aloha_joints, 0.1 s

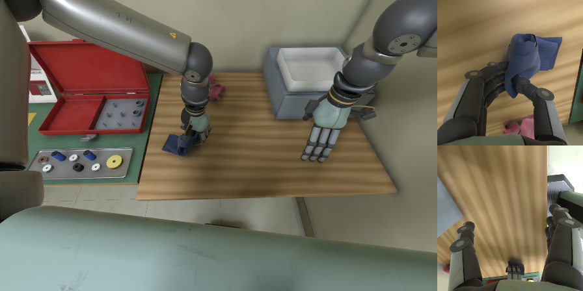R joints 127 47 -120 123 -75 19 -15, 448 -232 164, 1 1 -100, -100 3 -1, 126, tips 0 -76 145, 23 74 147, 0 73 147, -23 74 147. L joints 116 19 -126 113 -64 11 73, 476 135 65, 3 13 -99, 25 96 13, 5, tips 0 10 144, 23 -11 147, 0 -13 147, -23 -11 147. Torso joints 673. Base. Camera 124 8 585, 52 6 -85, 11 -99 0
[2.024, 0.335, -2.205, 1.967, -1.112, 0.187, 1.276, 0.04, 0.000, 0.010, 0.144, 0.023, -0.011, 0.147, 0.000, -0.013, 0.147, -0.023, -0.011, 0.147, 2.209, 0.814, -2.087, 2.154, -1.302, 0.329, -0.263, 1.00, 0.000, -0.076, 0.145, 0.023, 0.074, 0.147, 0.000, 0.073, 0.147, -0.023, 0.074, 0.147, 0.673, 0.000, 0.000, 0.000]

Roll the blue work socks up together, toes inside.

[2.046, 0.575, -2.196, 2.015, -1.006, 0.236, 1.205, 0.00, 0.000, 0.002, 0.141, 0.023, -0.009, 0.147, 0.000, -0.001, 0.142, -0.023, -0.009, 0.147, 2.209, 0.815, -2.089, 2.153, -1.302, 0.328, -0.264, 1.00, 0.000, -0.076, 0.145, 0.023, 0.074, 0.147, 0.000, 0.074, 0.147, -0.023, 0.074, 0.147, 0.673, 0.000, 0.000, 0.000]
